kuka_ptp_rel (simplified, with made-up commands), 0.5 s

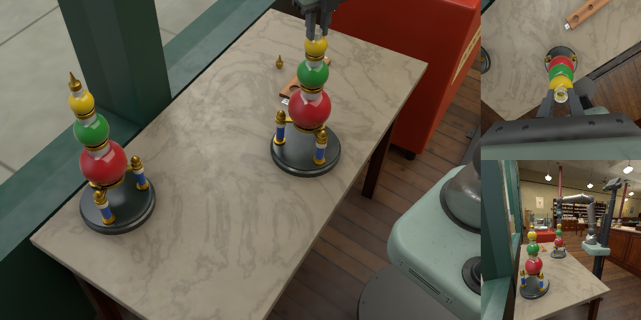R joints -12 8 -2 93 0 78 25, 485 79 400, 0 0 -100, -27 -96 0, 24. Torso joints 439. Base. Camera -106 814 1085, 49 -41 -77, -67 -74 -3

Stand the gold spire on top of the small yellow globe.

PTP_REL {A1 0.01, A2 -0.05, A3 0.00, A4 -0.17, A5 0.02, A6 0.22, A7 -0.01}
GRIP(36.8)
